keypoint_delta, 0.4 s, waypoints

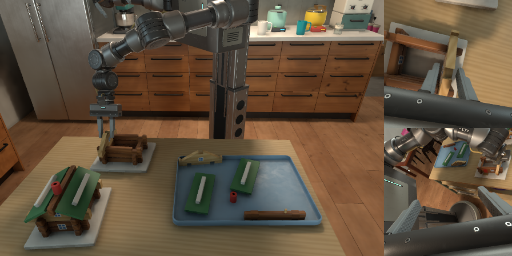R -327 118 1239, 59 59 -55, -81 38 -45, 110. L -343 534 865, -3 91 -41, -100 0 7, 33. Base. Camera 639, -1 51 86, 100 2 0

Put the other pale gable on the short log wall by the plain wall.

R500500500 L503465503499499500498499499 B500500500
